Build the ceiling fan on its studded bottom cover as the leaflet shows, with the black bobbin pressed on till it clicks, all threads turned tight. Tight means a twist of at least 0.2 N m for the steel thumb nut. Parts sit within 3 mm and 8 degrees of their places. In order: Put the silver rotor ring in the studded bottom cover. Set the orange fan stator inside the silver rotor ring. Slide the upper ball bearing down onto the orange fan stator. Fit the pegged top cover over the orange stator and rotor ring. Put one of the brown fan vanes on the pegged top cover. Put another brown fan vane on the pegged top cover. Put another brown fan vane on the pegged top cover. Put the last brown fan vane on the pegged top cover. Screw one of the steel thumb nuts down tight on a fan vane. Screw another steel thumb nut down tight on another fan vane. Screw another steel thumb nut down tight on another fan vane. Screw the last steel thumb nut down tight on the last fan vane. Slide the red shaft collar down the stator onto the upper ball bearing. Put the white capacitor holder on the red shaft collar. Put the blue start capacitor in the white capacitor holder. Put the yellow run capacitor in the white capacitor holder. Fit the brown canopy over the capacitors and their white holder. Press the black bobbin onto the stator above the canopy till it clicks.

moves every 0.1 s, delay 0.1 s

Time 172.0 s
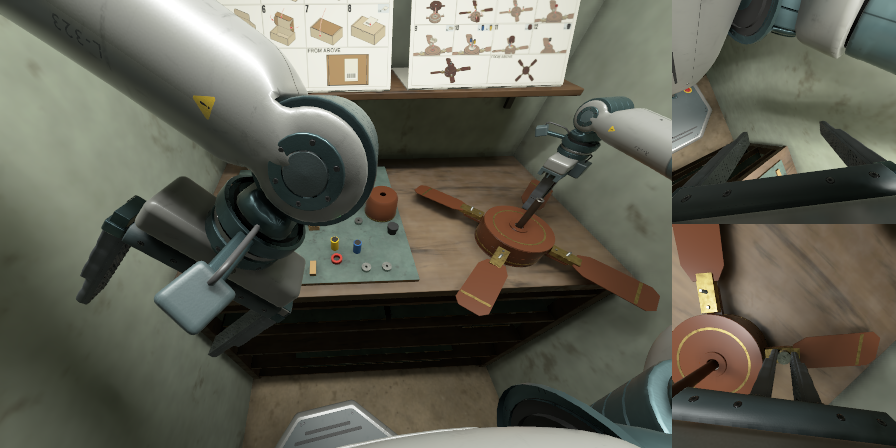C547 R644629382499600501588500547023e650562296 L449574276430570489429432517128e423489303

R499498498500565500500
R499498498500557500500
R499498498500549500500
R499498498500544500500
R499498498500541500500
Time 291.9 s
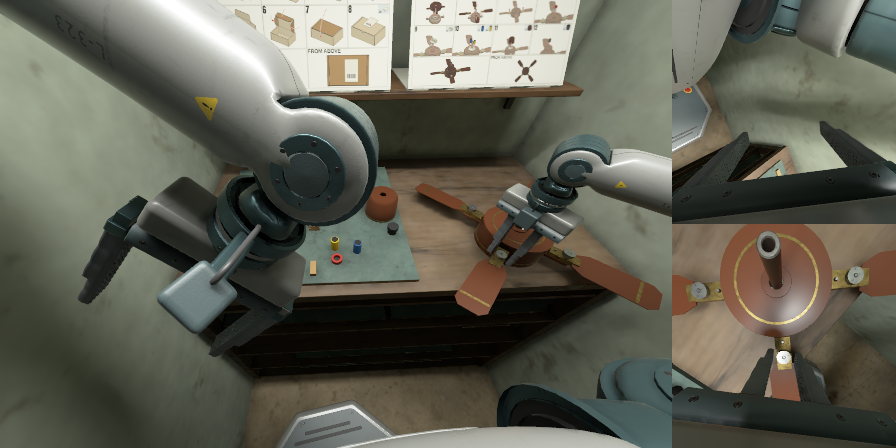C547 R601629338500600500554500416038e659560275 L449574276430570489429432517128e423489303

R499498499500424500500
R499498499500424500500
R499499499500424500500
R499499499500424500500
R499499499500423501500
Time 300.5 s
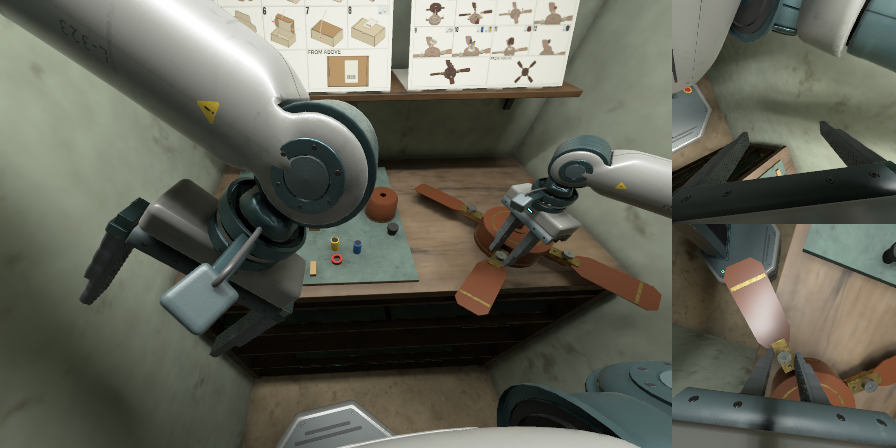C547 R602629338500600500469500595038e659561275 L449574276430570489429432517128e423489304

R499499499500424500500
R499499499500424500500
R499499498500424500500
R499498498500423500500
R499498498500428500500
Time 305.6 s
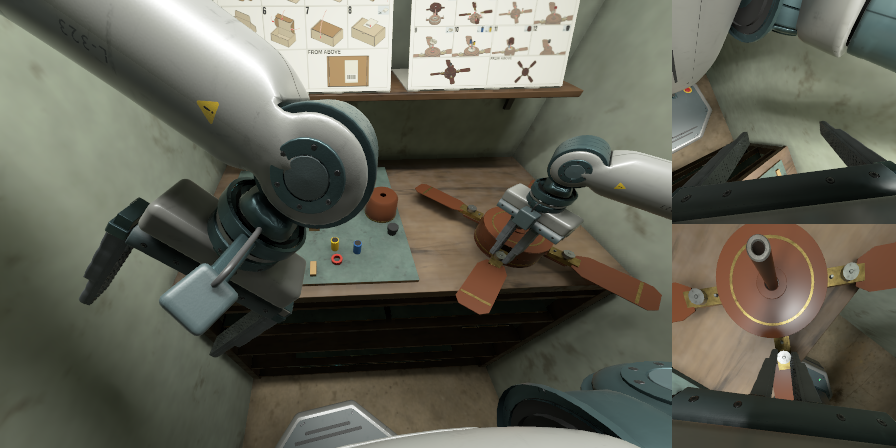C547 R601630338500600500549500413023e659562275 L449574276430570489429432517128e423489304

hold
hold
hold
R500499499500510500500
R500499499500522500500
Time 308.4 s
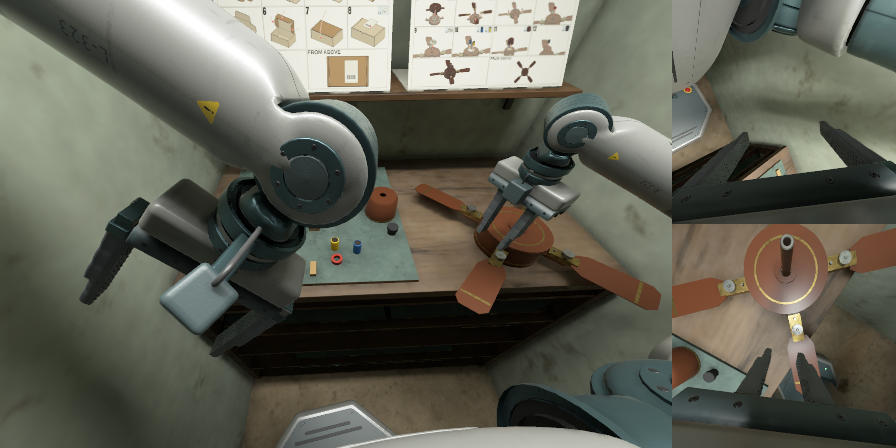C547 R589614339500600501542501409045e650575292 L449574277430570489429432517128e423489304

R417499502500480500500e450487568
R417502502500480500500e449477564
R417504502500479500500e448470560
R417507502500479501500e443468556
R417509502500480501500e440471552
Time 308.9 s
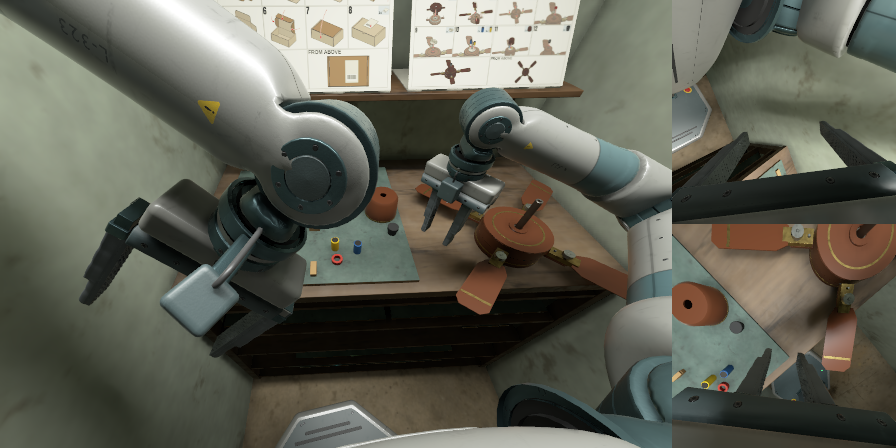C547 R554613341501600500568500426045e631571320 L450574276430570489429432517128e424489303

R418511502500480501500e435479548
R418514502500480501500e430493544
R419518503500480501500e427505539
R421522502500480501500e427514533
R430529501500481501500e433518525
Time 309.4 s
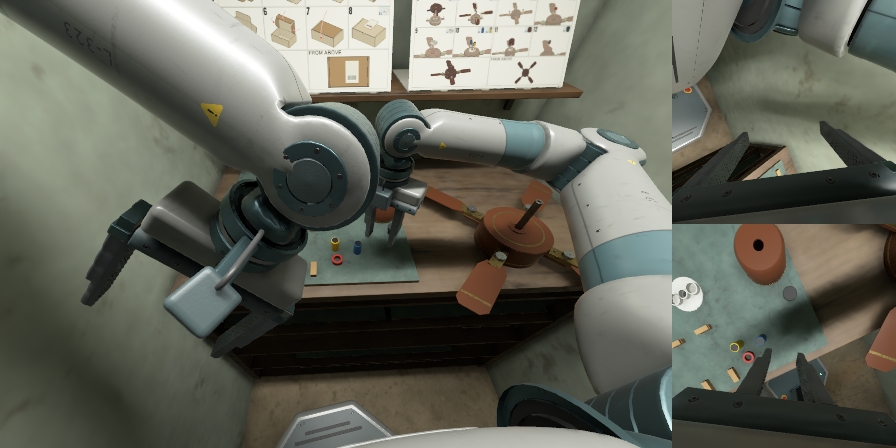C547 R522618342501600500585499448045e605564339 L450575276430570489429432517128e424489304

R441533501500483501500
R460533500
R476528500501494501500
R489519499501497501500
hold
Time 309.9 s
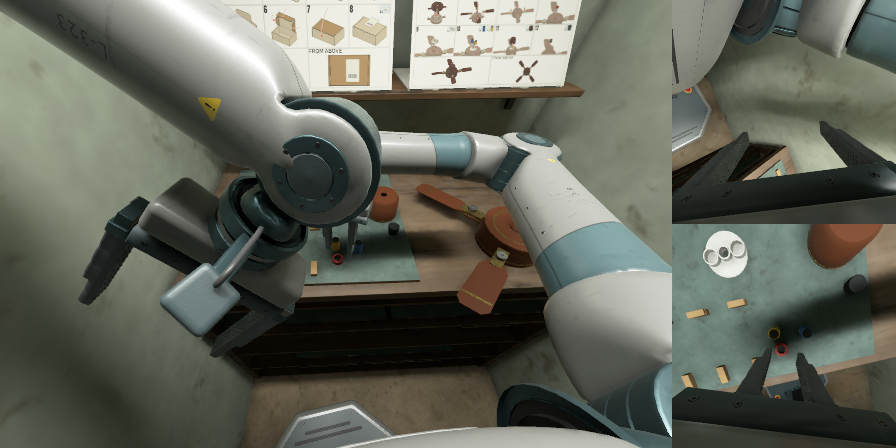C547 R501629343501600500594499466045e585570347 L450574276430570489429432517128e425489303

hold
hold
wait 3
R500499499
R501499499
hold
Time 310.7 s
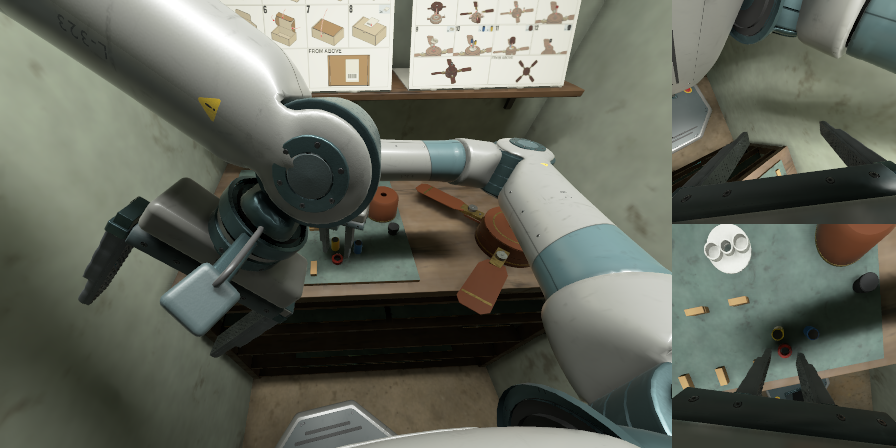C547 R500632343500600500594500467045e584572346 L450574276430570489429432517128e424489303

hold
hold
hold
R500509500
R500518500
R500525500
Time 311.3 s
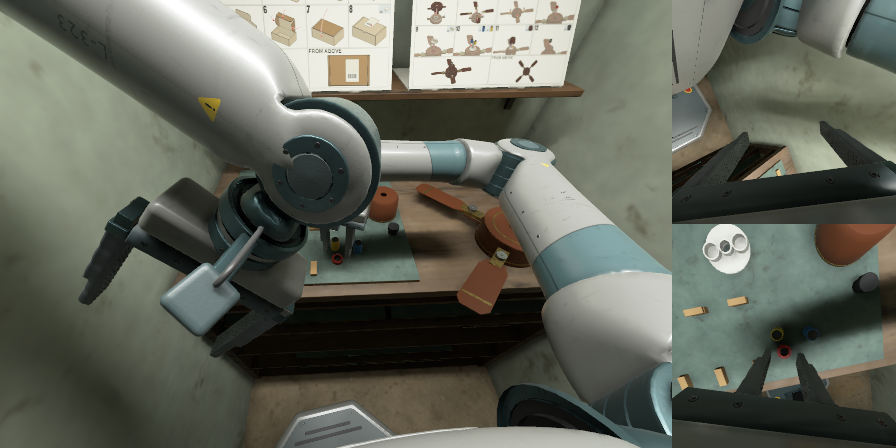C547 R501633343500600500594500467045e585572346 L450574276430570489429432517128e424489303

R500524499
R500518499
hold
hold
hold
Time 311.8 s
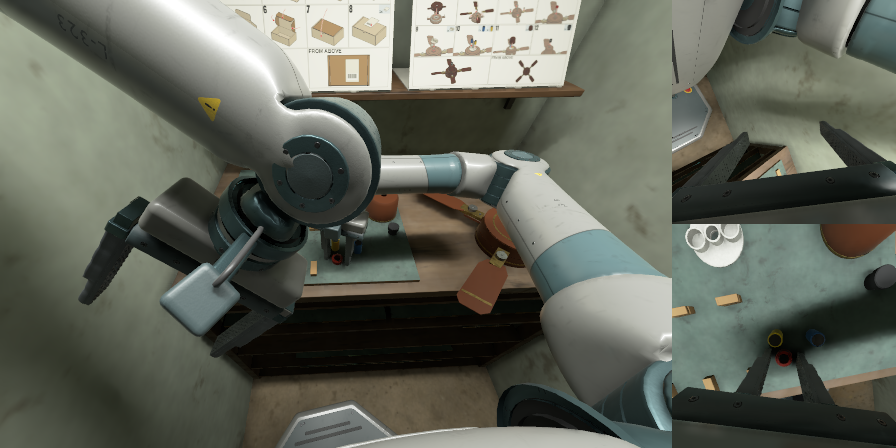C547 R501640344500600500594500467045e585577345 L450574276430570489429432517128e424489303

hold
R499499499500500500460
R499499499500500500460
R499499499500500500470
hold
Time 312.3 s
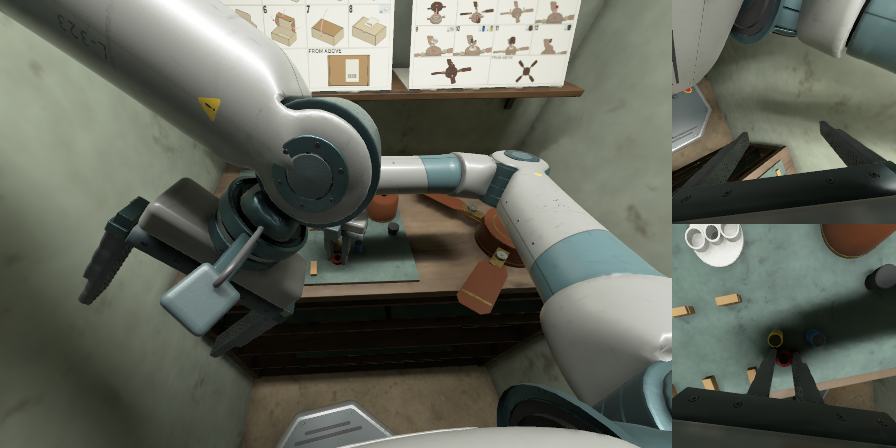C547 R501640344500600500594500467028e585577345 L450574276430570489429432517128e424489303

R500497499
R500493499
R500489499
R500488499
R500489499
hold
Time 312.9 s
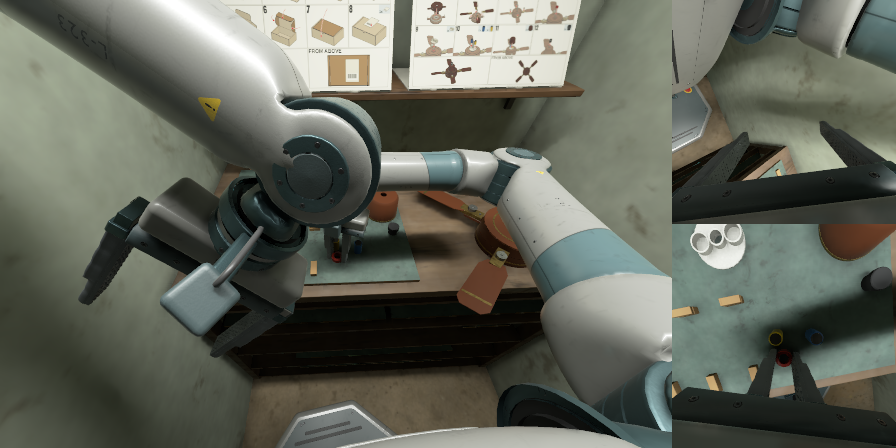C547 R501638344500600500594500467028e585576346 L450574276430570489429432517128e424489303

hold
hold
hold
R501490498
R504479497
R513464494500499500500
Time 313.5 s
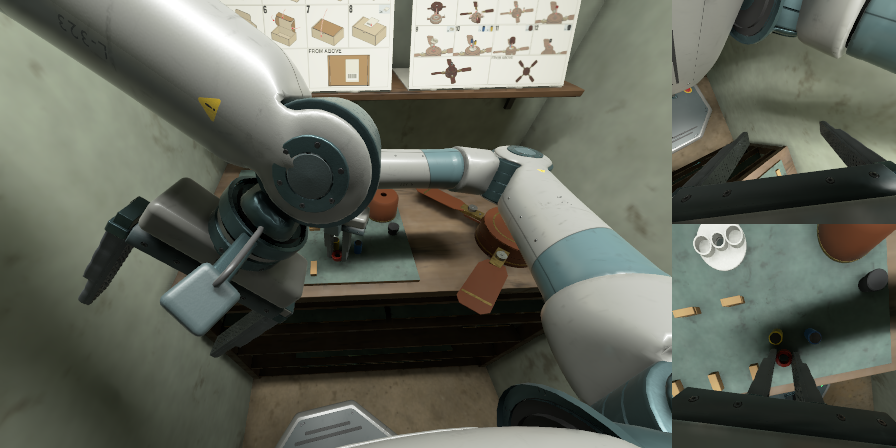C547 R501636344500600500594500467028e585575346 L450574276430570489429432517128e424489303

R524454492500498500500
R538448491500497500500
R550448491500496499500
R559451493499496499500
R565456495499496499500e560472474
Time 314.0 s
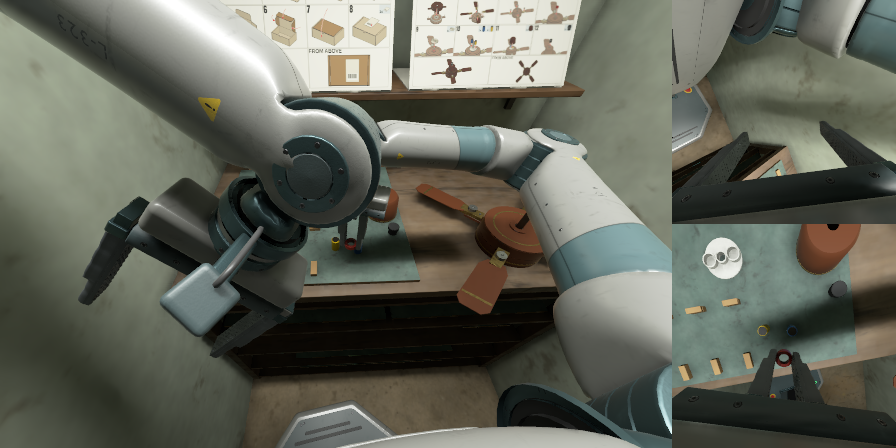C547 R511620341499600501595501470028e595565344 L450574276430570489429432517128e424489303

R569461498
R571464500500497500500
R572468502500497500500
R573471503500496499500
R574475505500496499500
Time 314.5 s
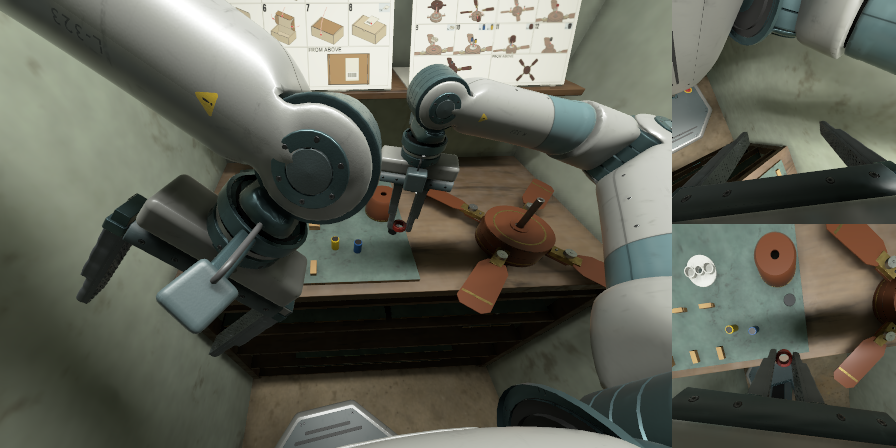C547 R535605341499600500596501474028e620556331 L450573276430570489429432517128e424489303

R575477507500496499500e553493449
R575480509500497499500e550493447
R576482510500497499500
R576485511500497499500
R576486512500496499500
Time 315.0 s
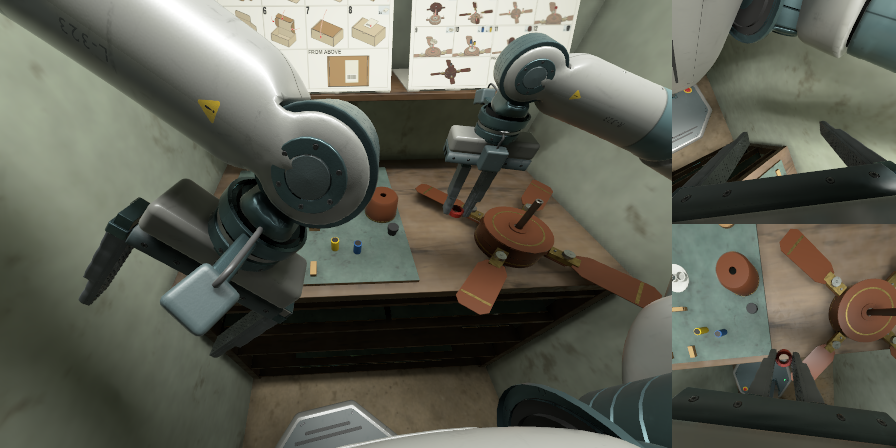C547 R567596344499600500598501479028e641554310 L450574276430570489429432517128e424489304

R576489513
R577492513501496499500
R577495514501497499500
R576499514501496499500
R571505514
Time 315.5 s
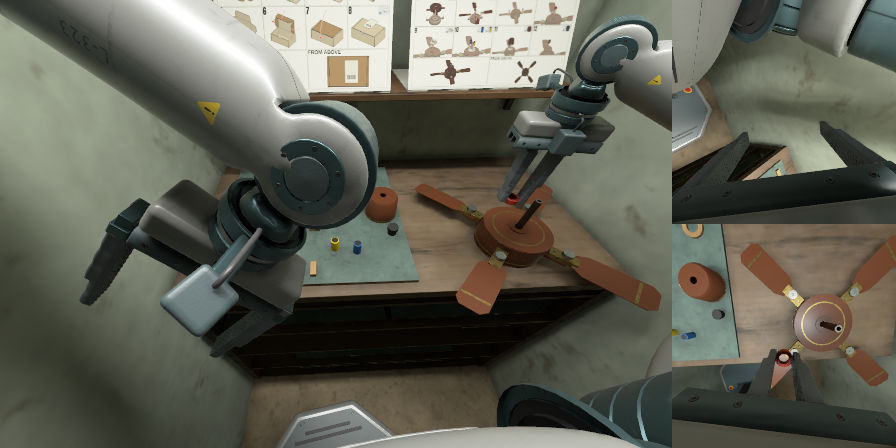C547 R597593349499600500599501484028e652555292 L450574276430570489429432517128e424489304

R564511512500497499500
R548516509
R531517506
R515513502
hold
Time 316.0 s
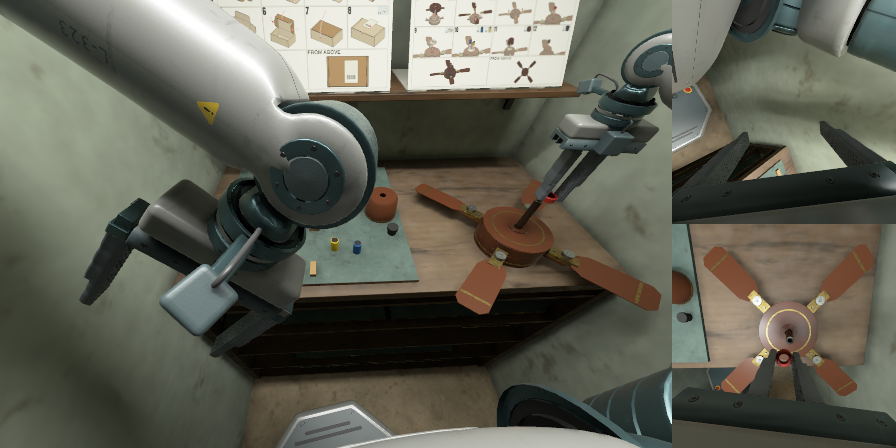C547 R621597354499600500599501487028e656556282 L449574276430570489429432517128e423489304

R501502499
hold
hold
hold
R499501505
R499502511
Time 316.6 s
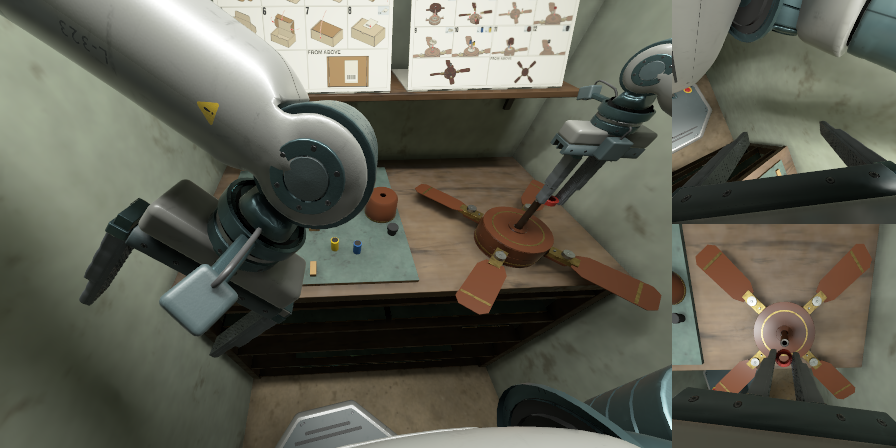C547 R622599354500600500599500487028e657556281 L449574276430570489429432517128e423489304

R499504515
R500504515
R500504511501500500500
R500504505
R499506501
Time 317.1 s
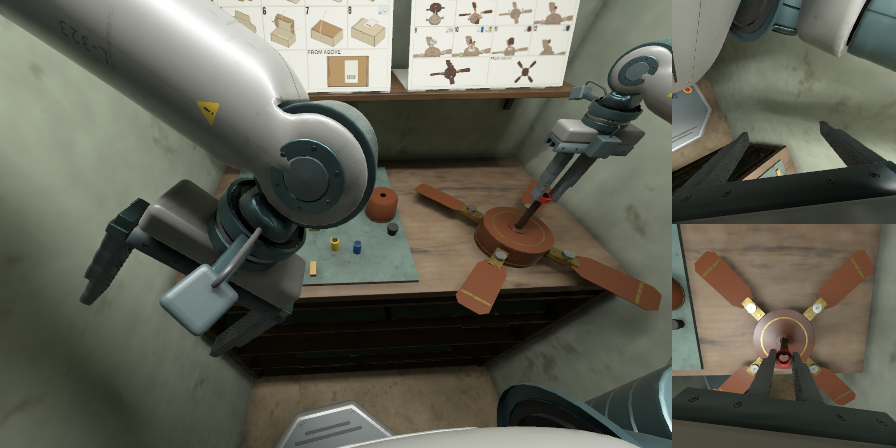C547 R623601359500600500599500487028e656556284 L449574276430570489429432517128e423489303

R499508499
R499510499
R499510499
R499507499
hold
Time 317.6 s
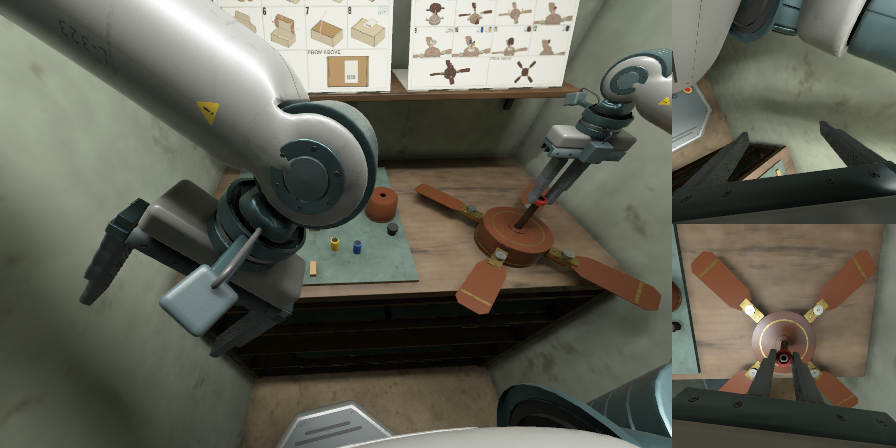C547 R623604360500600500599500487028e656557284 L449574276430570489429432517128e423489304

hold
hold
R499509499
R499520499
R499531499
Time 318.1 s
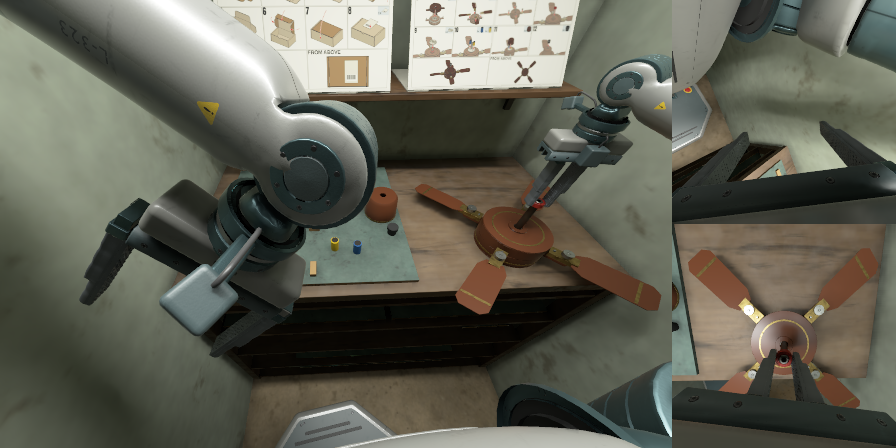C547 R623607360500600500599500487028e656557284 L449574276430570489429432517128e423489304

R499537499
R500539499
R500538498
R499530498
R499521499
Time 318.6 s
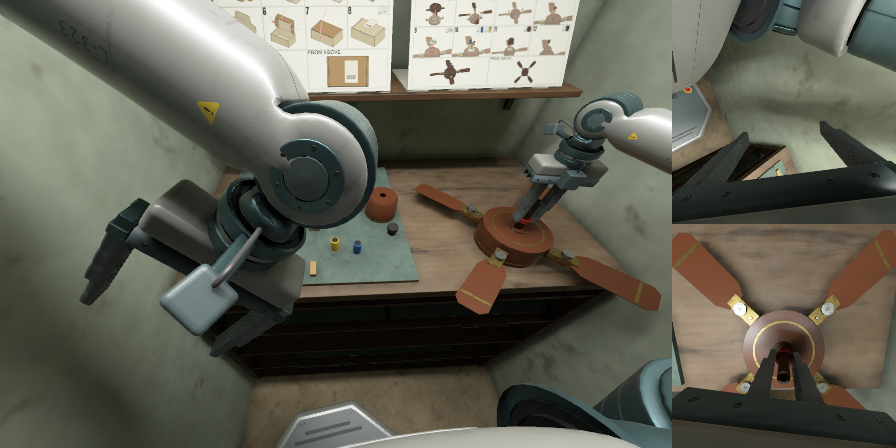C547 R623621360500600500599500487028e656559282 L449574276430570489429432517128e423489304

R499511499
hold
hold
hold
hold
R499499499500500500514
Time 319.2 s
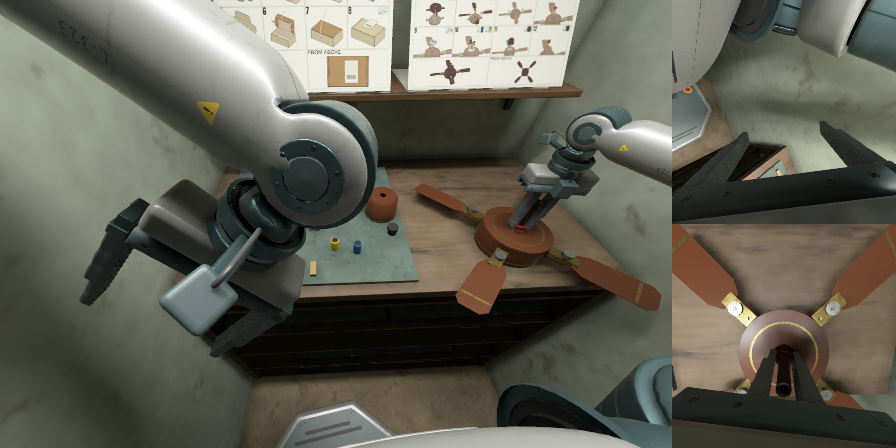C547 R623626360500600500599500487028e657560281 L449574276430570489429432517128e423489304

hold
hold
hold
R499492499
R499482498
R499465499
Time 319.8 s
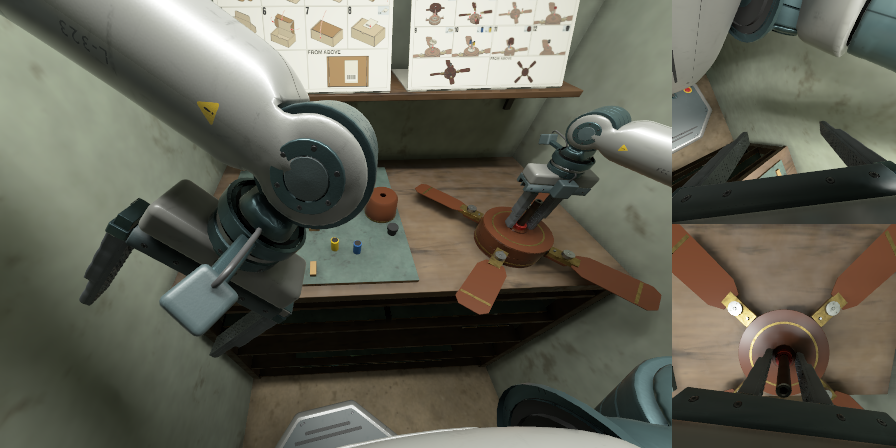C547 R623626360500600500599500487042e657560282 L449574276430570489429432517128e423489304

R499447499
R498431499e496489511 Le499501501
R496420499e493486516
R484421502500502500500
R466429506500504500500
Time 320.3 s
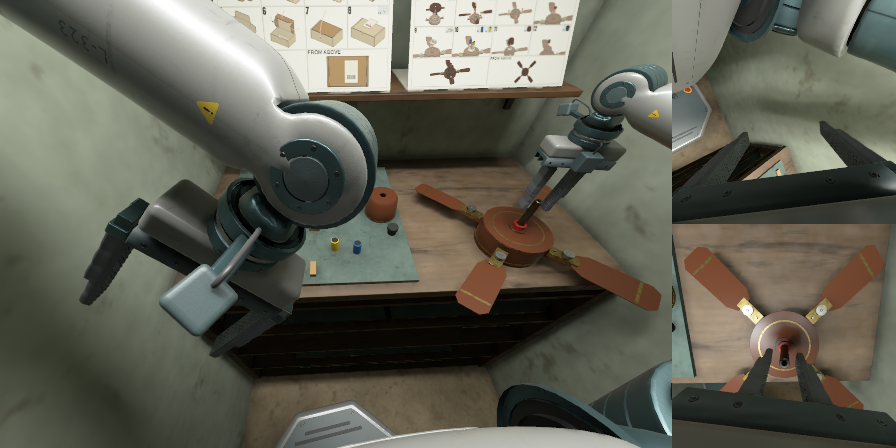C547 R622606360500600501599501487042e656557284 L449574276430570489429432517128e423489304

R445448510500509499496
R428470514499515499500
R418489516499520499500e468489552
R414503517499523500500e466487550
R414510517500524500500e464483547
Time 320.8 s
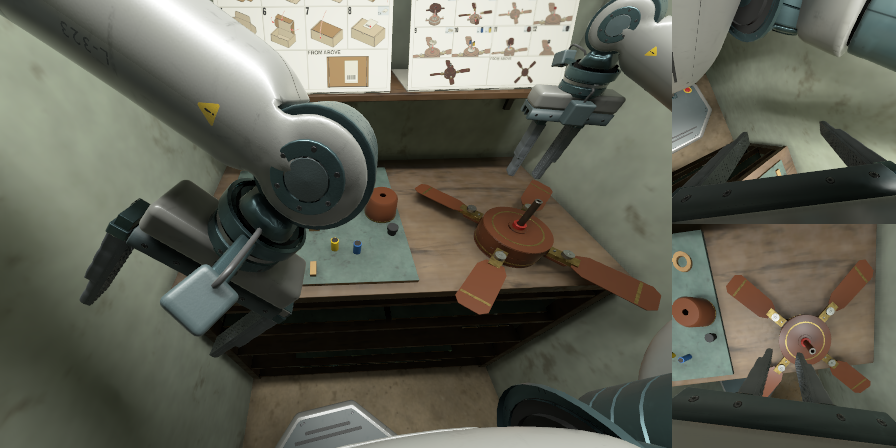C547 R603587365500600500597500474042e647553301 L449574276430570489429432517128e423489304

R415515517501524501500e461489547
R415519518501525501500e456493548
R415522518501525501500
R416524518500525501500
R416524518500524500500
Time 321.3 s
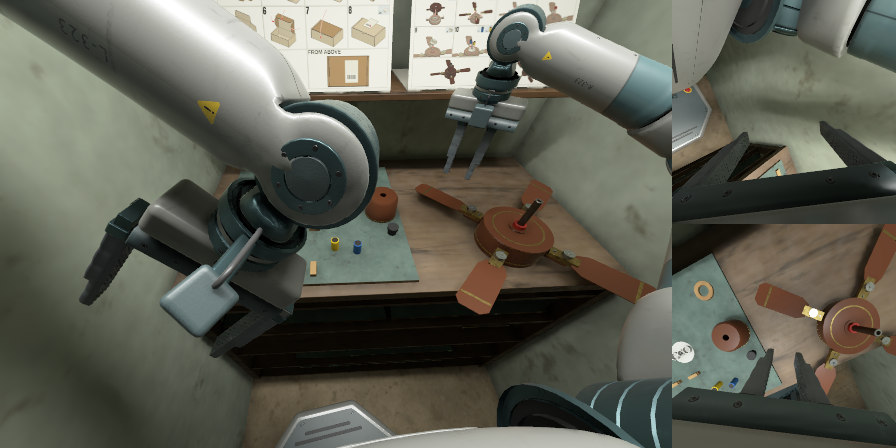C547 R569593373501600500583500444038e632548320 L450574276430570489429432517128e424489303

R417525518500524500500
R417526518501524500500
R417527518501524501500
R418528518501524501500
R418529519501524501500
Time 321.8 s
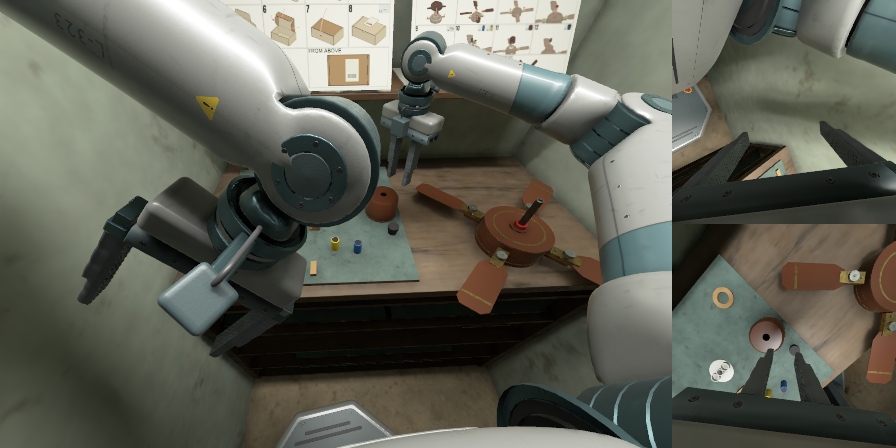C547 R537603380501600500560499420038e608550337 L450574276430570489429432517128e424489303

R418530519501524500500
R419532519501524500500
R420534518501524500500
R424536518501523500500
R431537516501522501500
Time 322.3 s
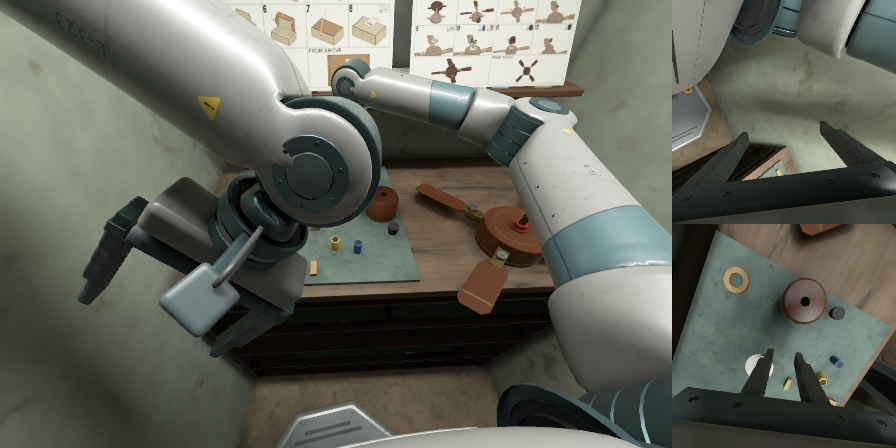C547 R506615388501600499531499405038e580556348 L450574276430570489429432517128e424489303

R444536514501518501500
R462532509501512501500
R479524506
R491513502
R497505500501501500500
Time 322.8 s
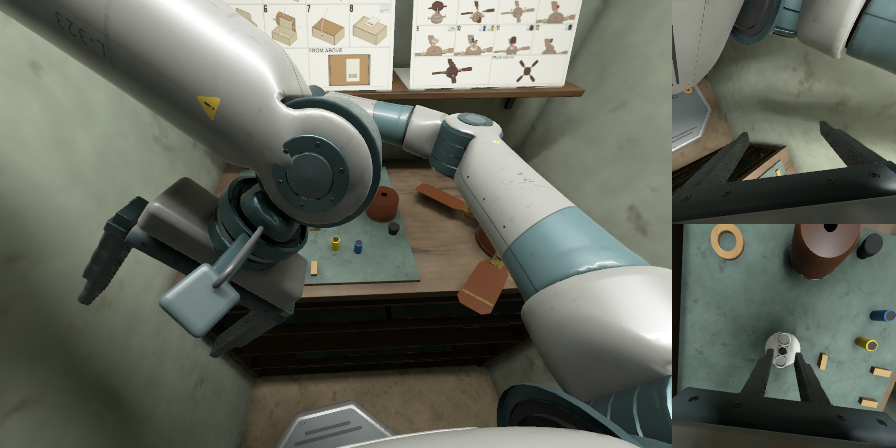C547 R485629394501600499509499400038e558563351 L450574276430570489429432517128e425489303

hold
hold
hold
R502508500
R503518500
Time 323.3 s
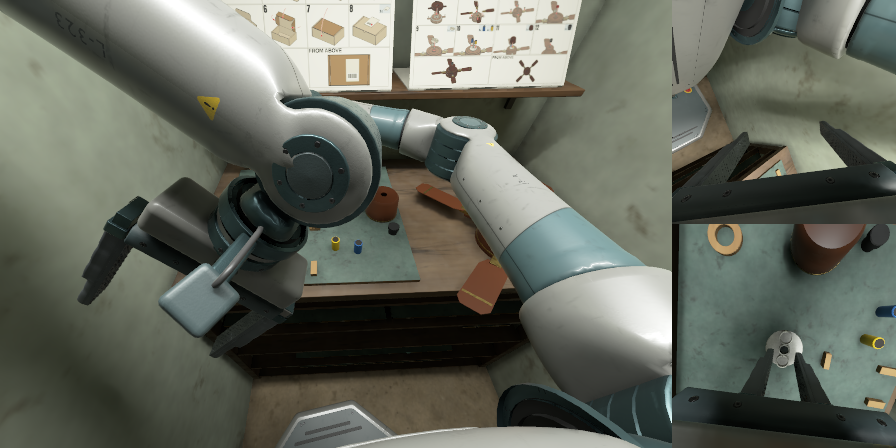C547 R484631394501600500508500400038e557564351 L450574276430570489429432517128e425489303

R503525499
R502525499
R501517499
hold
R500502499
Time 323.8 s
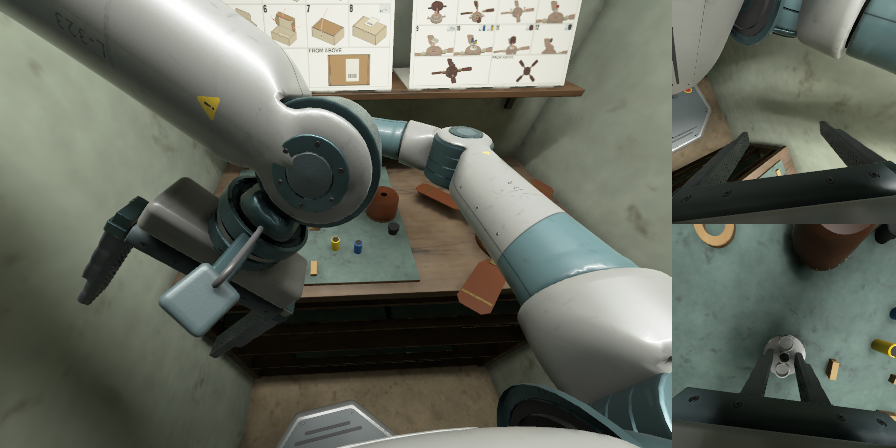C547 R485639394501600500508500400038e557568350 L450574276430570489429432517128e424489303

hold
R500499499500500500462
R500499499
hold
hold
hold
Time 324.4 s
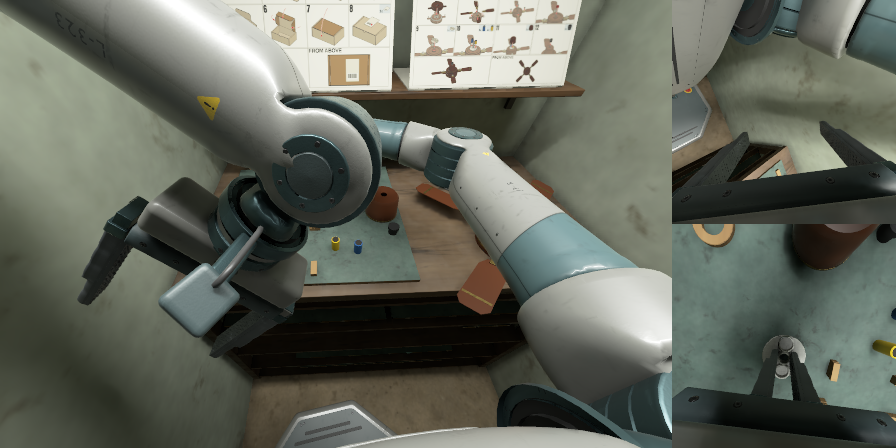C547 R485639394501600500508500400022e557569350 L450574276430570489429432517128e425489303

R500495499
R500491499
R500488499
R500488499
R500491498
hold
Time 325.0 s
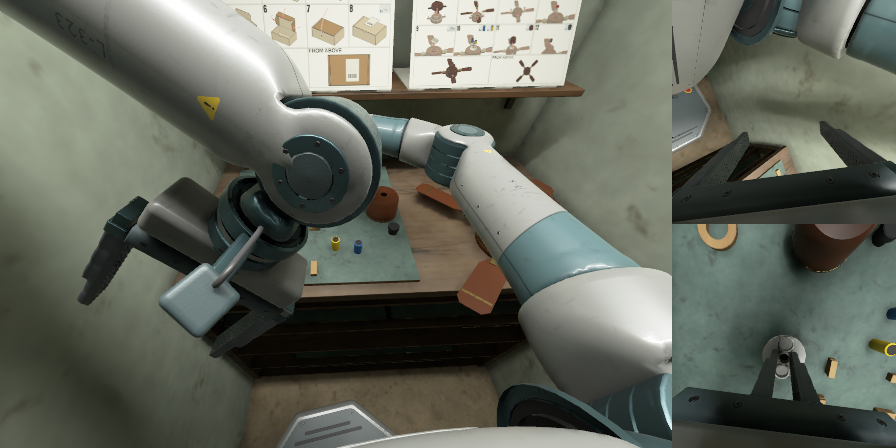C547 R485636395501600500508500400022e558567351 L450574276430570489429432517128e425489303

hold
hold
R501489499
R504477498
R514461495
R525450492
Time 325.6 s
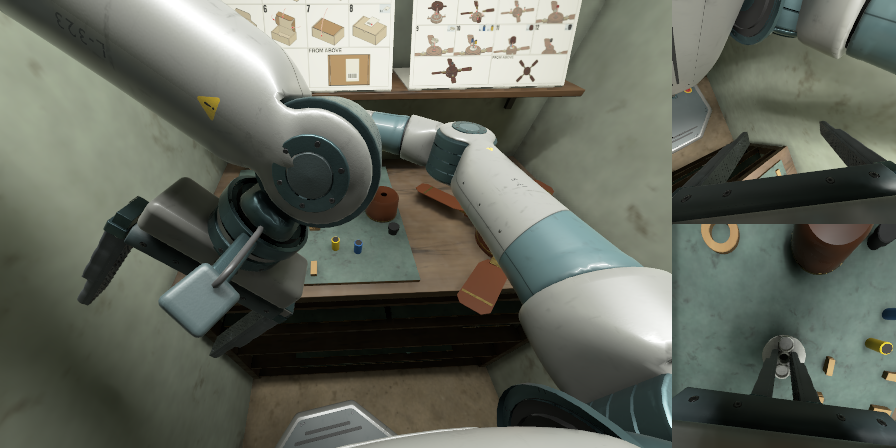C547 R485634394501600500508500400022e558565351 L450574276430570489429432517128e425489303

R540444488500501500500e542470499
R553444485e552470495
R563448482e561474491
R569454480499501500500e565479487
R573459479e566481483
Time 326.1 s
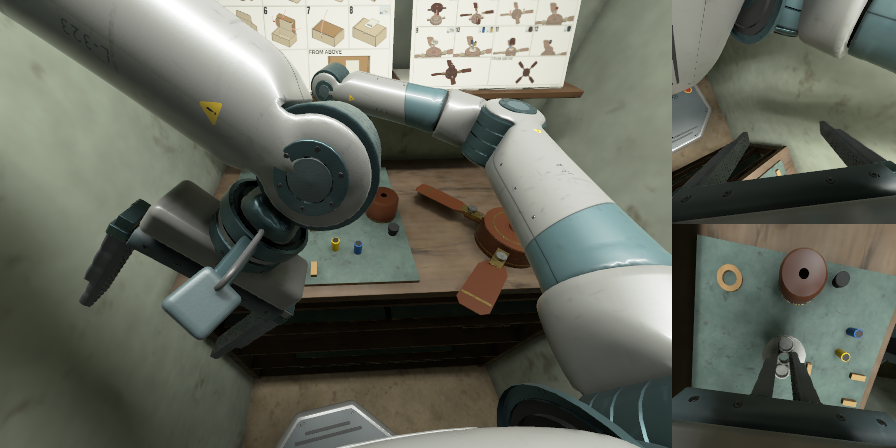C547 R500614390500600501507501400022e575555349 L450574276430570489429432517128e425489303

R575463478
R577468477499501499500
R578470477
R578474477499501499500e566481465
R579476477e565482461
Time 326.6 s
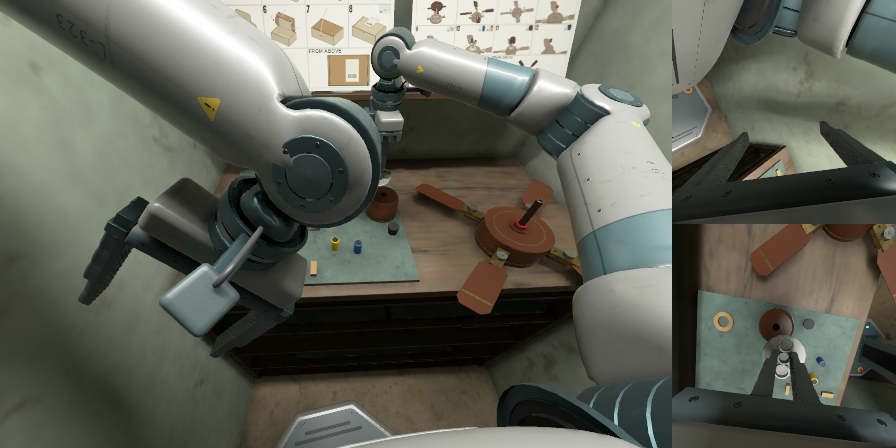C547 R529600382500600500506500400022e602548341 L450574276430570489429432517128e424489303

R579479477500502500500
R580481476
R580483476
R581485476499501499500
R581487476499501499500
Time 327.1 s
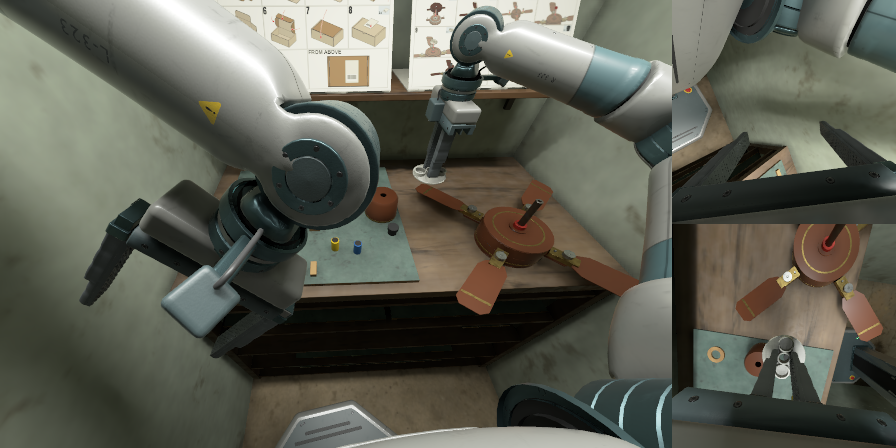C547 R561592374500600501504501400022e627544324 L450574276430570489429432517128e424489303

R581491476
R581495476
R580499477500501499500
R574507478
R565515481
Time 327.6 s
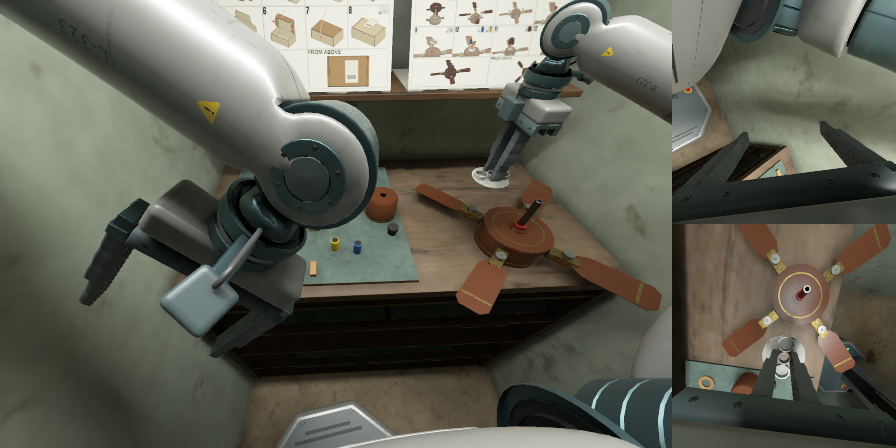C547 R593589365500600500503500400022e645548303 L450574276430570489429432517128e424489303

R546521486500501499500
R528521491
R513515495
R504508497
hold
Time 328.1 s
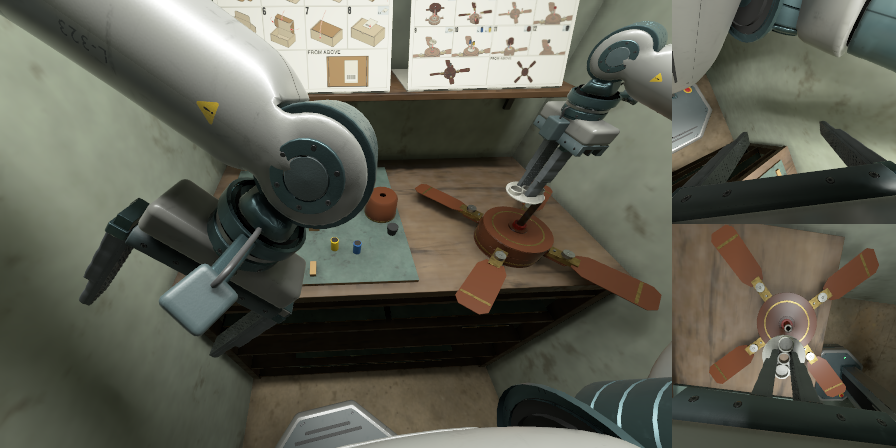C547 R611596360500600500502500400022e653552290 L449574276430570489429432517128e423489304

hold
hold
hold
R506500499
R514502499
R522504499
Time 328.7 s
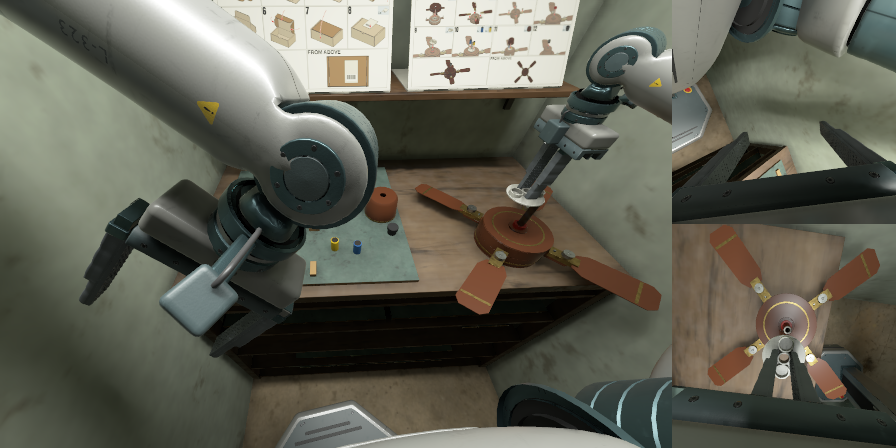C547 R612597359501600500502500400022e653552289 L449574276430570489429432517128e423489304

R527505499
R526505499
R522504499
R514504499
R506504499
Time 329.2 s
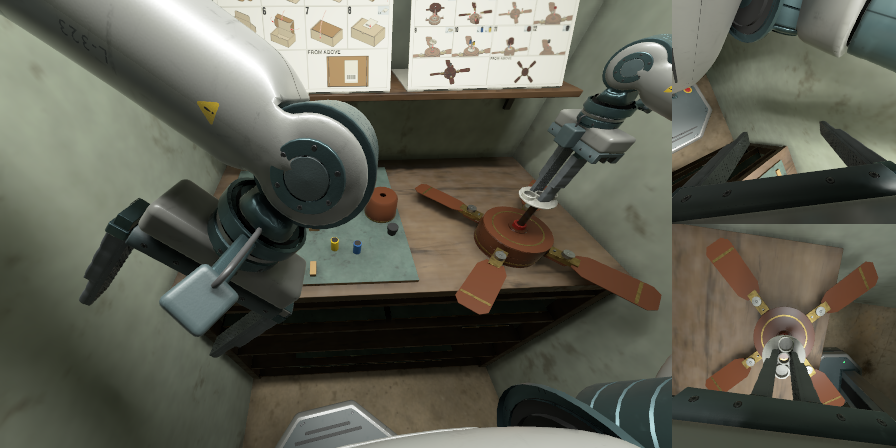C547 R621600360500600500502500400022e655554285 L449574276430570489429432517128e423489304

R501506499
R500508499
R499510498
R499510498
R499507499
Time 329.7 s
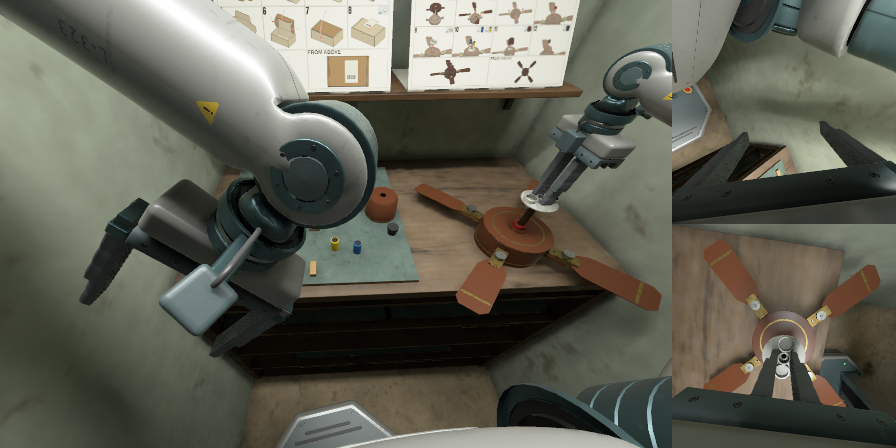C547 R623603360501600500502500400022e656554284 L449574276430570489429432517128e423489304

hold
hold
hold
hold
R499507498
R499516498
